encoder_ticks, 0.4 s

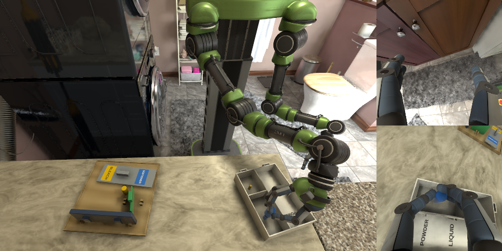R joints -23 58 57 -33 -83 153, 775 -91 1074, 8 -71 -69, -89 -37 28, 8, tips 0 -14 145, 12 4 144, -12 19 146. L joints 38 -1 105 37 -110 23, 489 396 781, 61 2 -79, -37 -87 -32, 126, tips 0 75 145, 12 -74 147, -12 -74 147. Torso joints 567. Camera 961 -366 1643, -71 7 -70, 10 100 0
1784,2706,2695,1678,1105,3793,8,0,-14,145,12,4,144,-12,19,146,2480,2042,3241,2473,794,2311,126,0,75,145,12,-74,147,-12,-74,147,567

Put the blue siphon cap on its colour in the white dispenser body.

1784,2698,2689,1677,1117,3800,0,0,-8,143,12,4,145,-12,10,143,2480,2042,3241,2473,794,2311,126,0,75,145,12,-74,147,-12,-74,147,567
